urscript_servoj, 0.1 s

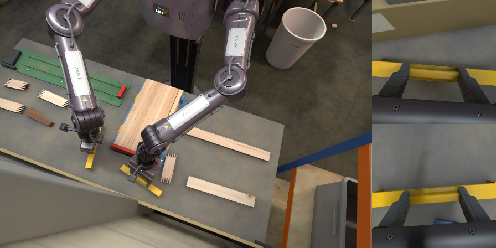R joints 89 7 -126 50 -68 8 33, 615 -180 59, 6 -25 -97, -97 -25 0, 69. L joints 80 14 -106 56 -46 -10 -61, 685 72 60, 42 -11 -90, -24 -97 0, 69. Torso joints 797. Base. Camera 745 232 933, -38 -7 -92, -33 94 6
servoj([1.5485, 0.1249, -2.1942, 0.8806, -1.1919, 0.1467, 0.5725]) # right
rq_move(95) # right
servoj([1.3994, 0.2449, -1.8587, 0.9776, -0.8095, -0.1799, -1.0728]) # left
rq_move(95) # left
set_torso([0.797])
set_base([0.000, 0.000, 0.0000])

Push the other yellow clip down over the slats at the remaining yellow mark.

servoj([1.5662, 0.1342, -2.1859, 0.9026, -1.2053, 0.1458, 0.5761]) # right
rq_move(118) # right
servoj([1.4137, 0.2556, -1.8516, 0.9993, -0.8254, -0.1830, -1.0650]) # left
rq_move(118) # left
set_base([0.000, 0.000, -0.0001])
